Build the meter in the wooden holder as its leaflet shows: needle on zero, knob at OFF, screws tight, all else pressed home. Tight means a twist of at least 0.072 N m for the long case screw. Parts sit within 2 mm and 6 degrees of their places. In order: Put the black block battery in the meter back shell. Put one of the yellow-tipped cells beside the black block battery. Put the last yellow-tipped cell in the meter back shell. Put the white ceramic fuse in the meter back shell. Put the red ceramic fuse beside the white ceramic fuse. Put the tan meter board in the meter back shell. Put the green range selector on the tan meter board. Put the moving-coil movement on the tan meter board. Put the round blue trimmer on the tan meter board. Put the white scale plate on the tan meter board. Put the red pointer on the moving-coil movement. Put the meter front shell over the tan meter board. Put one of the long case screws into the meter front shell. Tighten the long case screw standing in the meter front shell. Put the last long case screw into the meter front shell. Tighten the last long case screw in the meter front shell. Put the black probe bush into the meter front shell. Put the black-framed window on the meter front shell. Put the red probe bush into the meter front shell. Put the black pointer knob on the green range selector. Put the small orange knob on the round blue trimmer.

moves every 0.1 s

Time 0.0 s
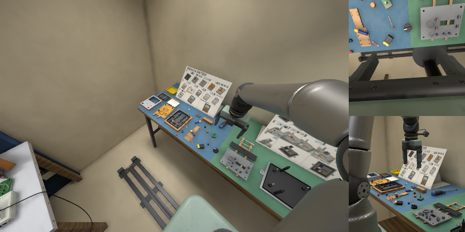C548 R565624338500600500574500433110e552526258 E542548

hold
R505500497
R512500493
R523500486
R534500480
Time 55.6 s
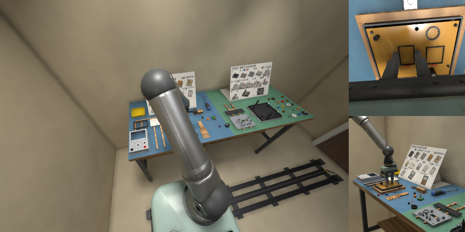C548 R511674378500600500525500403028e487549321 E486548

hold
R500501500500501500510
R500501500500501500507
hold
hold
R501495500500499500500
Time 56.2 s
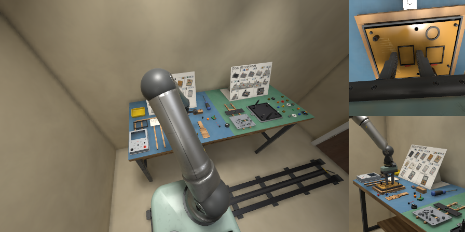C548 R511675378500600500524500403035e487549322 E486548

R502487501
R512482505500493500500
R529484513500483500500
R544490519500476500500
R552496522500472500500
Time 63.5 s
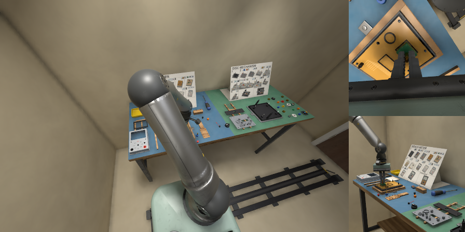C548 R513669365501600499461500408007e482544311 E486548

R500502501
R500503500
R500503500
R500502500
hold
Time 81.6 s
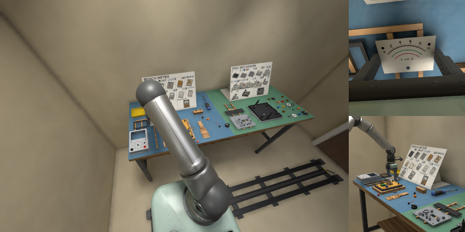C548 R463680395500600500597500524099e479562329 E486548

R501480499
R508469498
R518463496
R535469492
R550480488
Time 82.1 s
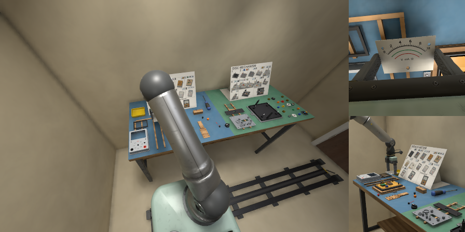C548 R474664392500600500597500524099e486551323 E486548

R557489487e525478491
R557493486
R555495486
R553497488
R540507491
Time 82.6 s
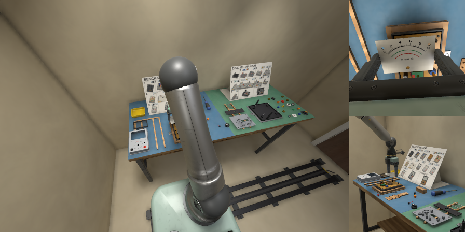C548 R502661385499600500597501524099e501540319 E486548

R526516494
R513519497
R504515499
R500508500
R499503500
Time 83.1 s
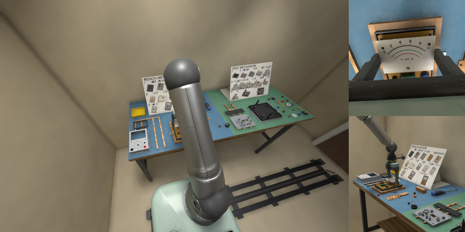C548 R509668384500600500597500524099e503543323 E486548

hold
hold
R500501500
R500503500500499500500
R500505500
R500506500
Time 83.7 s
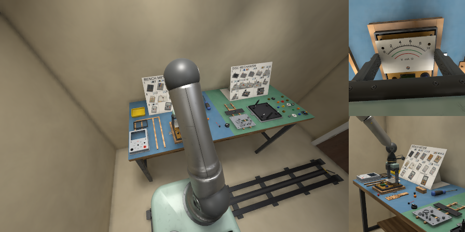C548 R509670384500600500597500525099e503543324 E486548

R500507500
R500506500
R500503500
hold
hold
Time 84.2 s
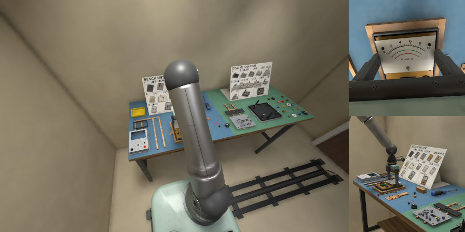C548 R509672384500600500597500524099e503545326 E486548

R500501500500500500510
R500501500500500500507
hold
hold
R500495500
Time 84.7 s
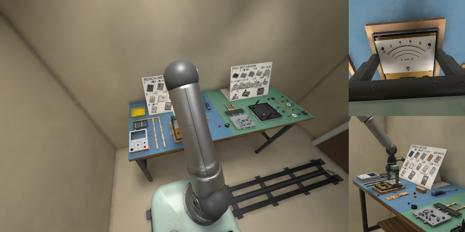C548 R509672384500600500597500524106e503545326 E486548

R500486500
R505476500
R515468500
R530473500
R546488500
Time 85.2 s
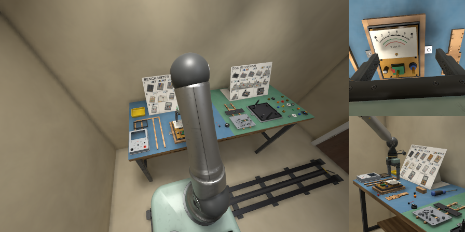C548 R516660384500600500597500525106e508538320 E486548

R557499501e522500507
R559502501
R558502501
R559502501
R559503500
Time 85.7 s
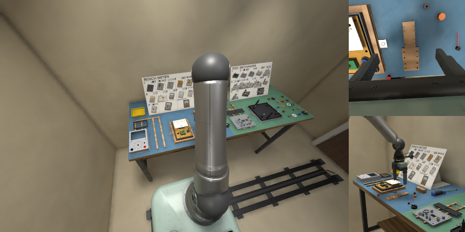C548 R548660384500600500597500524106e522539324 E486548

R559503500
R558504500
R555507501
R547512501
R535519500e519516515
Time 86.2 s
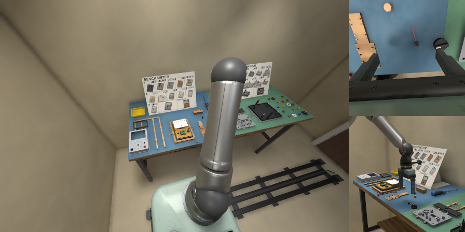C548 R581665384500600499597501524106e538545331 E486548

R522521500e513515513
R510518500e508511509
R504511500e504506505
R501505501e501502502
hold
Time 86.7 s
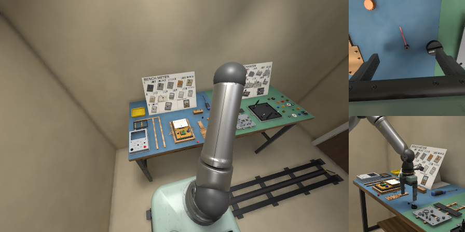C548 R585672385500600500597500524106e542551336 E486548

R499500500500499500500
hold
hold
R500502500500500500460
R500504500500500500460
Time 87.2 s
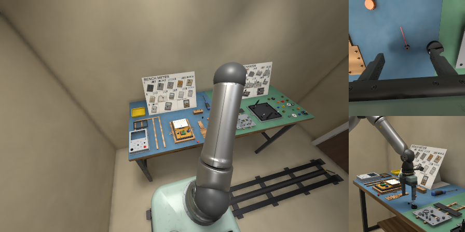C548 R585672385500600500597500525070e542551336 E486548

R500505500500500500460
R500505500500500500460
R500505500500500500476
R500505500
R500505500
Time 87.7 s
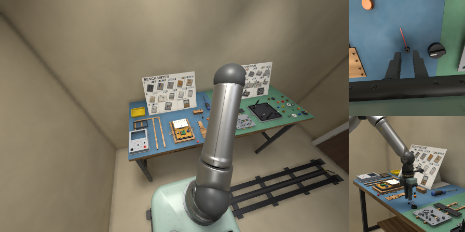C548 R585675385500600500597500525021e543552337 E486548

R500506500
R500507500
R500509500
R500510500
R500509500
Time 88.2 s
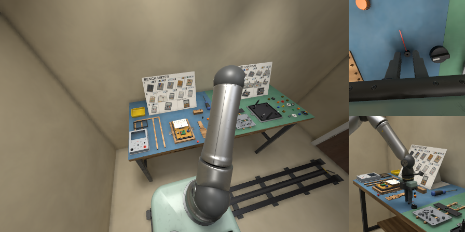C548 R585680385500600500597500525021e544555339 E486548

R500507500
R500506500
hold
hold
hold
R500500500500500500479
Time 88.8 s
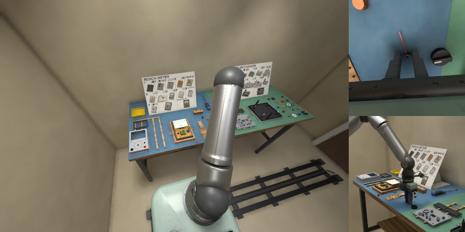C548 R585682385500600500597500525021e545556340 E486548

hold
hold
hold
R500495500
R500486500
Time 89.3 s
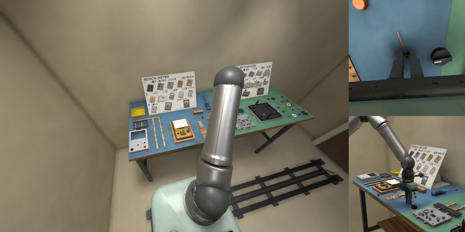C548 R585681385500600500597500525011e545555339 E486548

R498473500500499500500
R493460500500498500500
R479459498500496500500
R460469496500492500500
R446483496500488500500e470481482
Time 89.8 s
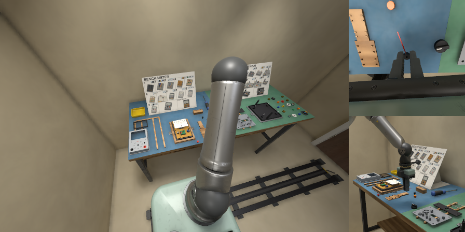C548 R575663384500600500595500532011e536543329 E486548

R441493496499487500500
R440497496499487500500
R440498495500487500500
R439499495500487500500
R440499496499487500500
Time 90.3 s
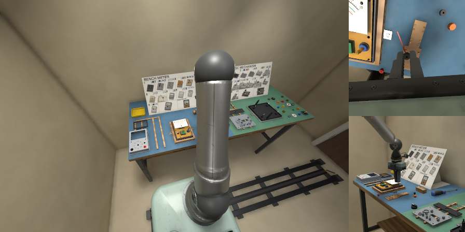C548 R542661381501600500583499555011e522537321 E486548

R441499496500487501500
R442498496500488501500
R448501496500489500500
R458507497500491500500
R473512498500494500500
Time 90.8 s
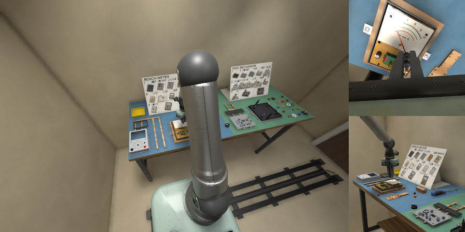C548 R513662379501600500570500572011e511536318 E486548

R488514499
R497511500e495506506
R501505500e497503503
hold
hold
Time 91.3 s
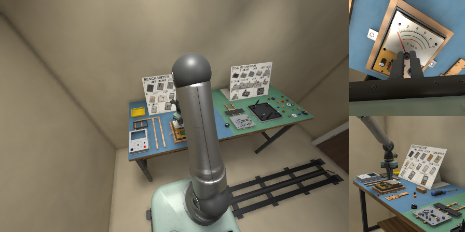C548 R510666379501600500568500573011e509538320 E486548

hold
R502502498500502500500
R504504497500503500500
R504504498500503500500
R502504498
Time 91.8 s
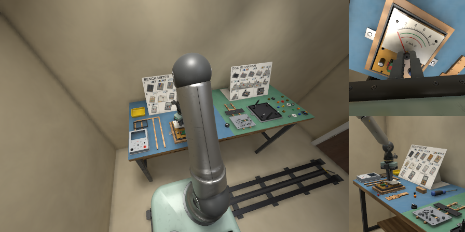C548 R511667378501600500570500571010e509539320 E486548

R501504499
R501504500
R500502500
R499501499
R499500500
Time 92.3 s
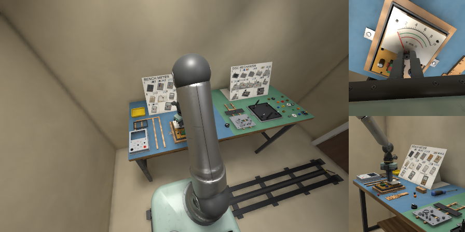C548 R511669378501600500571500571010e509539321 E486548

R500500501
R501501501
R501501500
R500501500
R499502500
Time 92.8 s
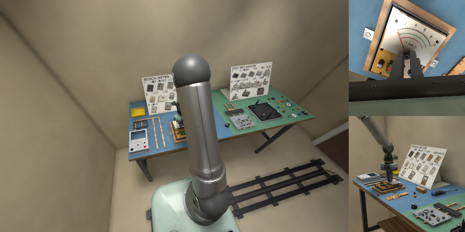C548 R511669378501600500571500571010e509540322 E486548

hold
hold
hold
R500504500
R500508500
hold
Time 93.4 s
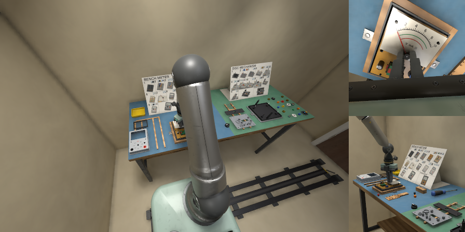C548 R511670378501600500571500571010e509540323 E486548

hold
R500503499
R500501499
R500500500
hold
hold
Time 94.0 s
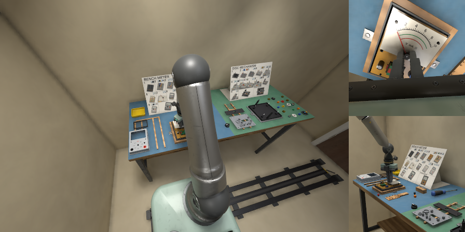C548 R511670378501600500571500571010e509540322 E486548

R500500500500500500510
R500500500500500500508
hold
hold
R500495499
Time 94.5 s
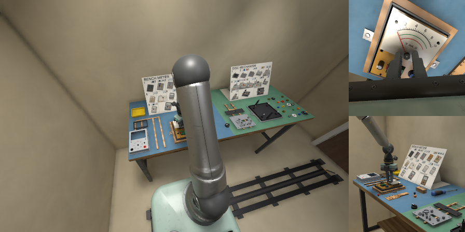C548 R511670378501600500571500571018e509540322 E486548

R499485499
R487481494500495500500
R468486484500487500500
R453493477500481500500
R447498474500478500500
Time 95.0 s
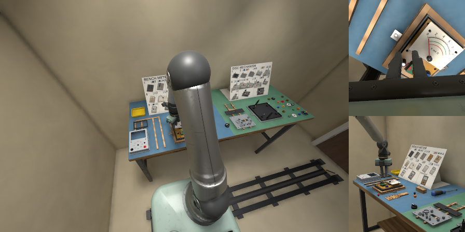C548 R495663370501600500554500584018e506535314 E486548

R444502472499476500500
R443502472500476500500
R444502472500477501500e479501488
R444502472500477501500
R444503473500477500500
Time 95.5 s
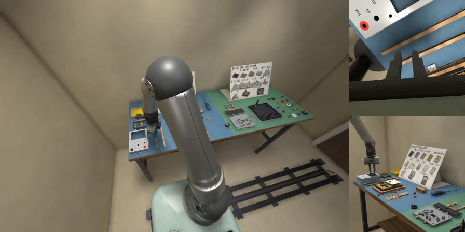C548 R467664356500600500515500599018e495535307 E486548

R445503473500477500500
R450503475500479500500
R458503479499483500500
R469504485499487501500
R481508491500492501500
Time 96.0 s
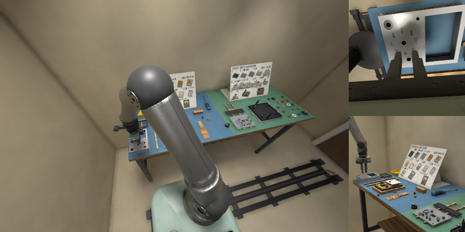C548 R442666343501600500479500598018e486539304 E486548

R491508496
R497504499500499500500
hold
hold
hold
hold
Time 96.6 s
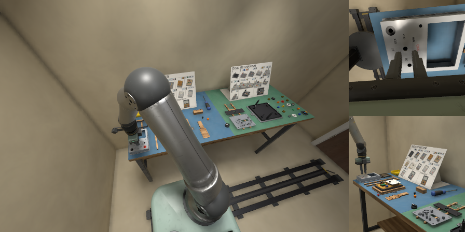C548 R440668342500600500476500597018e483540305 E486548

R500503500500500500540
R500505500500500500540
R500505500500500500540
R500505499500500500538
R499505499
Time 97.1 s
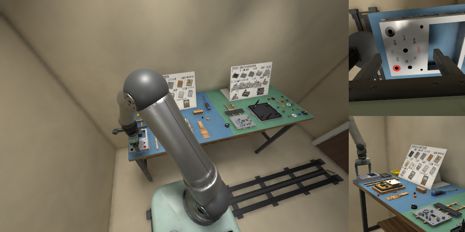C548 R440671342500600500476500597097e482541306 E486548

R499505500
R500505500
R500505500
R500504500
R500504500
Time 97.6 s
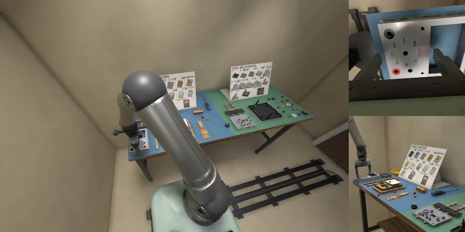C548 R440673342500600500476500597097e481542307 E486548

R500504500
R500505500
hold
hold
hold
R500500500500500500460
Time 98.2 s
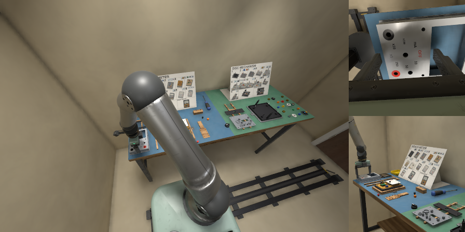C548 R440675342500600500476500597097e480543307 E486548

R500500500500500500460
R500500500500500500460
R500500500500500500490
R500495500500500500490
R500485500500500500490
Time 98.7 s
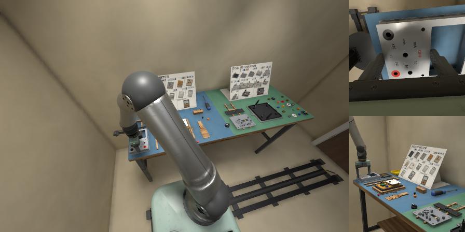C548 R440674342500600500476500597084e481543307 E486548

R503470501
R509456503
R523458507
R542472513
R555485518e531486494
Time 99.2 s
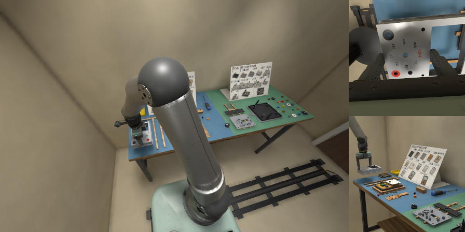C548 R450656345500600500476500597084e495532301 E486548

R560493519e527490497
R560497519
R561498520
R561498519
R560498519
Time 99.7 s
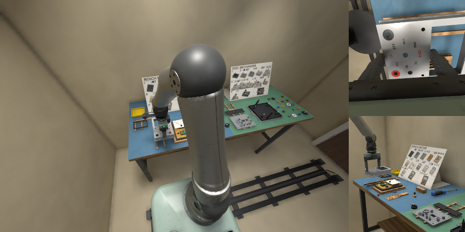C548 R484653356500600500476500597084e510528301 E486548

R559499519
R559499519
R548507515
R530521509
R514526505
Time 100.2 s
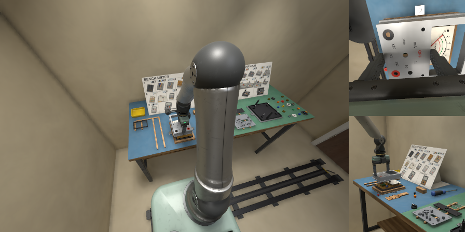C548 R511657365500600499476500597084e518529307 E486548

R504522502
R500514500
hold
hold
hold
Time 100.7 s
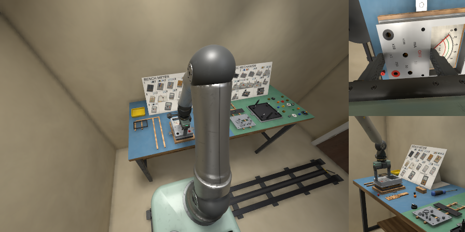C548 R512664365500600500476500597084e518532312 E486548

hold
R502500500
R504501501
R504502501
R502502501
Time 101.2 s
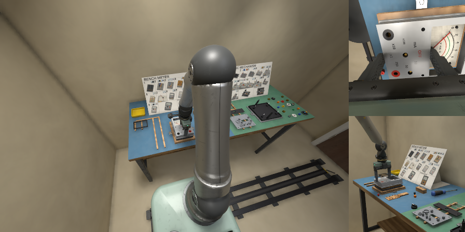C548 R514665365500600500476500597084e518532313 E486548

R500502500
R500503500
R500504500
R500504500
R500502499
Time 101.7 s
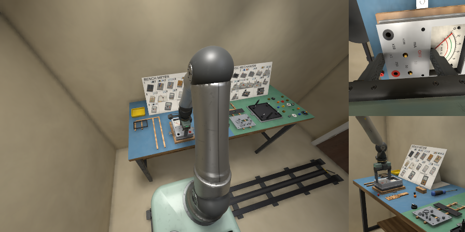C548 R514667365500600500476500597084e518533315 E486548

hold
R499499499
hold
R500500501
R501500502
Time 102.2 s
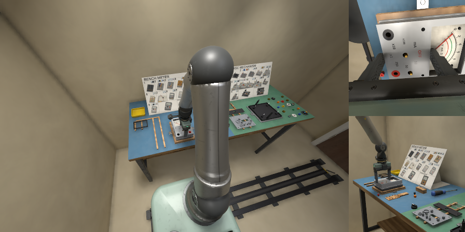C548 R514667365500600500476500597084e518533315 E486548

R501501501
R500503500
R500504500
R500504500
hold
